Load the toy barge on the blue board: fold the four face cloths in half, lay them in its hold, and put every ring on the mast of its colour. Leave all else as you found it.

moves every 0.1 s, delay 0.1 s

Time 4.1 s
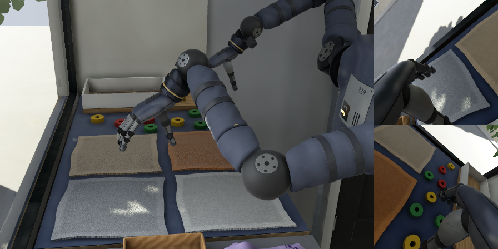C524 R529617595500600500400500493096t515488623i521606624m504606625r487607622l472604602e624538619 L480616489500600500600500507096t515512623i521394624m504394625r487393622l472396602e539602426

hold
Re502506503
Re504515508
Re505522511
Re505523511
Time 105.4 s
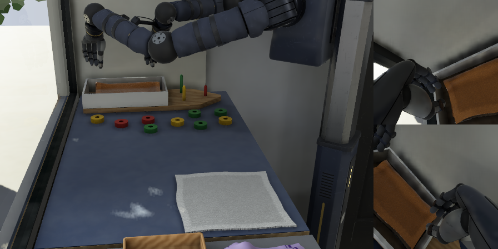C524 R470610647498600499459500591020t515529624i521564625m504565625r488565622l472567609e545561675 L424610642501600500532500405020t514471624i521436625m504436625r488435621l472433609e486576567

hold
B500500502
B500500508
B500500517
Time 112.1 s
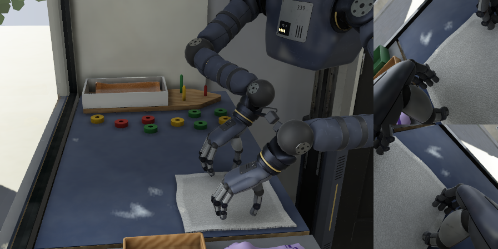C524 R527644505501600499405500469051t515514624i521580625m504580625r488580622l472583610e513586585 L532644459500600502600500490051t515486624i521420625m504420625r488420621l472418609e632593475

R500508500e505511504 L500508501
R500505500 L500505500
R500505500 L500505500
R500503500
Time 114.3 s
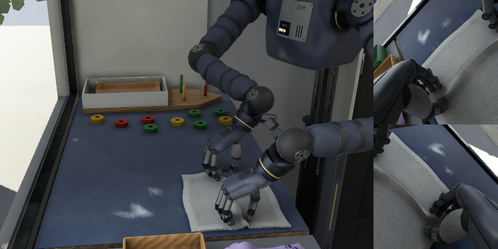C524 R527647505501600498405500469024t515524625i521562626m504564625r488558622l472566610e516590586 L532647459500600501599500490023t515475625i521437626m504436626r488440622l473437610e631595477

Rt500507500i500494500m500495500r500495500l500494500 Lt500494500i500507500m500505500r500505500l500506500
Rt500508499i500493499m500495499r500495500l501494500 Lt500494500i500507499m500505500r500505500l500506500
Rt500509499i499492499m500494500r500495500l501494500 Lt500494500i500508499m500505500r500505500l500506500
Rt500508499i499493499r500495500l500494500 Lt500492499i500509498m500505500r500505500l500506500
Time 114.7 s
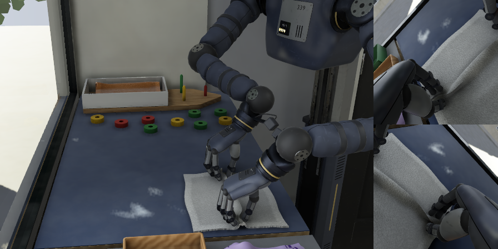C524 R527647505501600498405500469012t515531625i522557626m505559625r488552622l472558610e516590586 L532647459500600501600500490012t515470625i521444627m504442625r488447622l472445610e631595477

R500503501t500508499i500493499m499495500l500494499 Lt500491499i499508498m500505500r500505500
Rt500503499i500492498m500494499l500494499 Lt500497499i499507498m500506500
Rm500493499 Li499503499m500506499
Rt501511497i499493498m500497498 Lt501489497i499505498m500503498
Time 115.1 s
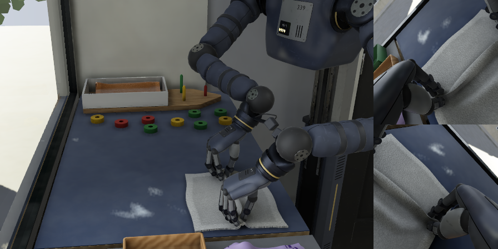C524 R527647505500600498405500469005t515533625i522552626m504555626r488548622l472551609e516590586 L532647459500600501600500490004t515467625i521449626m504447626r488453622l472451610e631595476

Rt502523493i498489496m500495497 Lt502477493i499510496m500504497
Rt504534487i498484493m500493496 Lt504467487i499515493m501507496
Rt504534485i498482492m501491496 L502503499t504465485i498516493m501508496
Ri499480492 L501503499
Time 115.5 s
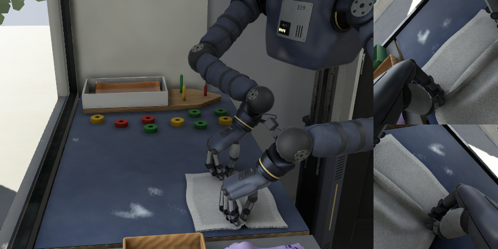C524 R527647505500600498405500469002t514536625i520552626m504554626r488548622l472549609e516590586 L532647459500600501599500490001t515466625i520451625m504448625r488453622l472451610e631595477

hold
Rt504533485 Lt504467485i498517492m500509496
Rm500491496 Li497517492
hold
Lt504467485
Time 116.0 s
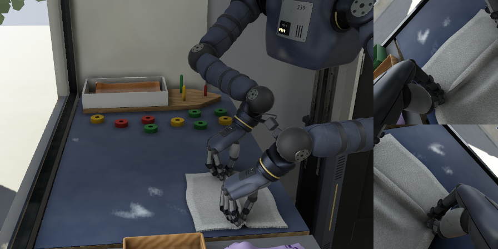C524 R527647505500600498405500469001t515536625i523551626m505553626r488548622l472549609e516590586 L532647459500600501599500490000t515464625i521451625m504448625r488453622l472451610e631595476

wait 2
R500501500 L500501499
R500498500 L500498499
R500495500 L500495499
R500491501 L500491500
R500487501 L500486500
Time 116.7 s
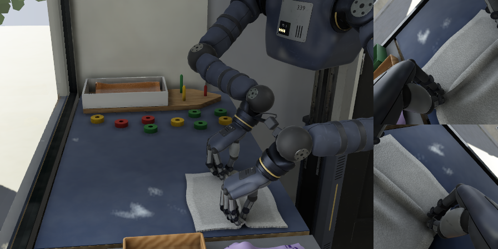C524 R527647505501600499405500469001t515536625i523551626m505553626r488548622l472549609e515590586 L532647459500600502599500490000t515464625i522451625m503448625r488453622l472451610e631595476

R500484501 L500484500
R500482500 L500482500
R500481500 L500480500
R500479500 L500478500
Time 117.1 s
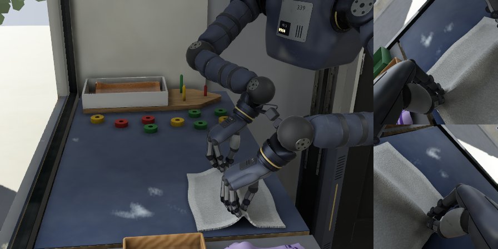C524 R527640505501600498405500469001t515536625i523551626m505553626r488547622l472549609e514588586 L532640459500600501599500490000t515464625i522451625m503448625r488453622l472451610e632592475

R500478500500501500500e495488496 L499478500
R500477500e496487495 L499477500
R499477499500501500500e495483494 L498477500
R499478499500501500500e494479493 L498478499
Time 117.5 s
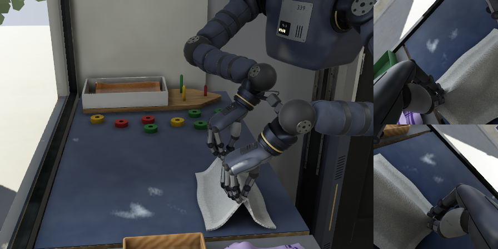C524 R527632505500600498405500470001t515536625i523551626m505553626r488547622l472549609e512583585 L532632459500600501600500490000t515464625i522451625m503448626r488453622l472451610e632589473

R500478499500501500500e493476493 L497479499
R500480499e494477494 L497480499
R499482499500501500500e497483495 L497481498
R499483499500502500500e499486495 L496483498
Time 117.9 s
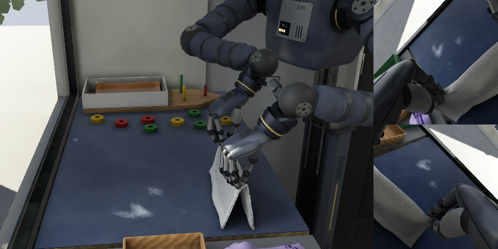C524 R527622504500600498404500471001t515536625i523551626m505553626r488547622l472549609e509574582 L531622459500600501599500490000t515464625i522451625m503448626r488453622l472451610e630587471

R499484498500503500500e500485494 L495484498
R498485497500504500500e500483494 L493485497
R498486496501504500500e502483493 L491486495500499500500
R497487494501504500500e502483494 L489486494
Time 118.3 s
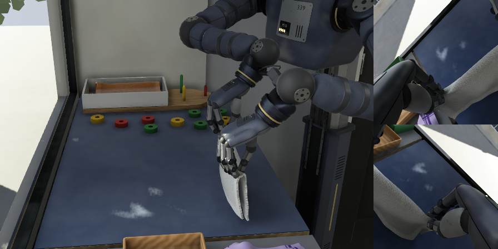C524 R526615503500600498403500475001t515536625i523551626m505553626r488547622l472549609e509568580 L529615457500600501600500490000t515464625i522451625m503448626r488453622l472451610e627584470

R497487493500504500500e503481493 L488487493
R496487492500504500500e503485495 L487487492
R495487491500504500500e505488494 L485488491500499500500
R495488490500504500500 L483488490
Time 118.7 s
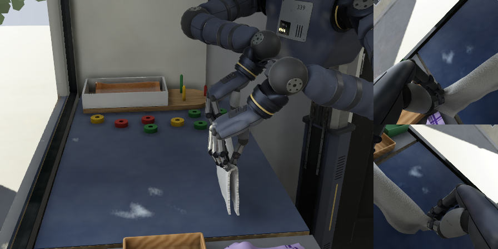C524 R525609501500600499402500481001t515536625i523551626m505553626r488547622l472549609e510560577 L524609455500600502600500491000t515464625i522451625m503448626r488453622l472451610e620583469

R495489489500504500500 L482489490
R495490488500503500500e508489493 L481490490
R495491488500503500500e508483493 L481491489
R495492488499503500500e509486492 L481492490499499500500
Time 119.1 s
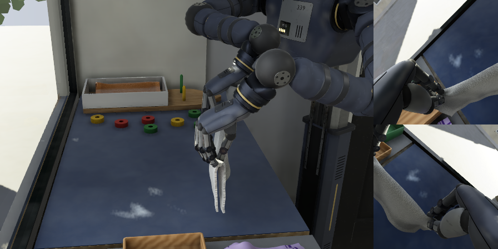C524 R523605496500600499401500486001t515536625i523551626m505553626r488547622l472549609e514556573 L517605451500600502600500492000t515464625i522451625m503448626r488453622l472451610e611580469

R495493489499503500500 L483493491
R496495491500503500500 L486495493
R497496492 L488496494500499501500
R498498494500501500500 L491497496
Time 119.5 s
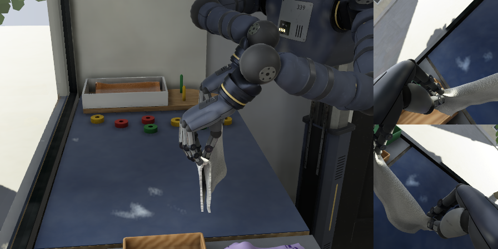C524 R520602491500600499400500491001t515536625i523551626m505553626r488547622l472549609e518552570 L509602447500600501600500492000t515464625i522451625m503448626r488453622l472451610e602577470

R498498496 L493498496
hold
hold
L500499500
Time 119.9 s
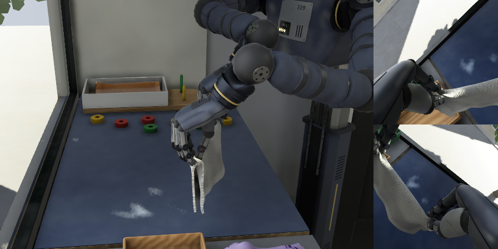C524 R520601489500600499400500492001t515536625i523551626m505553626r488547622l472549609e519552569 L505601445500600502600500493000t515464625i522451625m503448626r488453622l472451610e598576471

R500500500
R500500500500501500500
hold
hold
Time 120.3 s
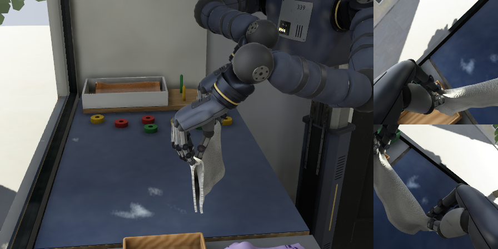C524 R519601489500600499400500493001t515536625i523551626m505553626r488547622l472549609e520552569 L505601445500600502600500493000t515464625i522451625m503448626r488453622l472451610e598576471

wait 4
B500500498
B500500491
B500500481
B500500472
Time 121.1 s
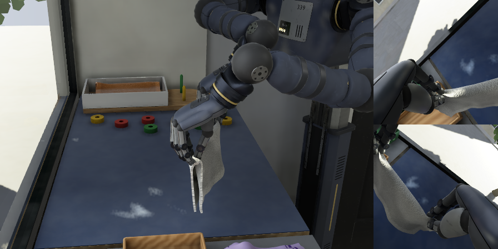C524 R519601490500600499400500494001t515536625i523551626m505553626r488547622l472549609e519552570 L504601446500600502600501492000t515464625i522451625m503448626r488453622l472451610e597576471

R498500502 L498500502 B500500464
L498500502 B500500456
R499500502 L498499502 B500500448
B500500441
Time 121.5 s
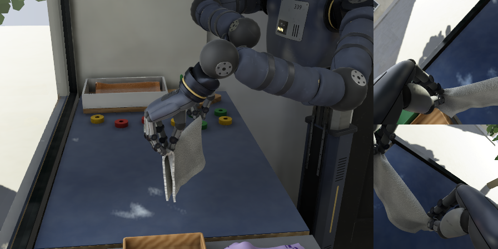C524 R508601499500600499400500504001t514536625i523551626m505553626r488547622l472549609e517552579 L489601457500600502598501482000t515464625i522451625m503449625r488453622l472451610e584576473

B500500435
Rt505533485 B500500430
L499500501 B500500425
R500499502 B500500421
